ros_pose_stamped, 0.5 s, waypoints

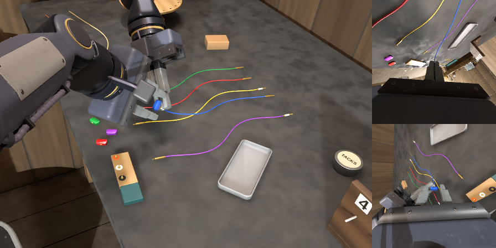R 504 -268 100, 69 8 -72, -65 -36 -67, 30. L 531 -258 83, -24 -72 -64, 58 -64 50, 2. Camera 221 -683 497, 49 57 -66, 79 -61 6
right_pose: {position: {x: 0.5039, y: -0.2684, z: 0.1005}, orientation: {x: -0.772, y: 0.512, z: -0.290, w: 0.241}}
right_gripper: {position: 0.0304}
left_pose: {position: {x: 0.5308, y: -0.2577, z: 0.0832}, orientation: {x: 0.876, y: 0.236, z: -0.234, w: 0.351}}
left_gripper: {position: 0.0016}

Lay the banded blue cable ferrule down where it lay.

right_pose: {position: {x: 0.5034, y: -0.2685, z: 0.1005}, orientation: {x: -0.729, y: 0.571, z: -0.271, w: 0.263}}
left_pose: {position: {x: 0.5308, y: -0.2575, z: 0.0834}, orientation: {x: 0.876, y: 0.236, z: -0.234, w: 0.351}}
left_gripper: {position: 0.0000}
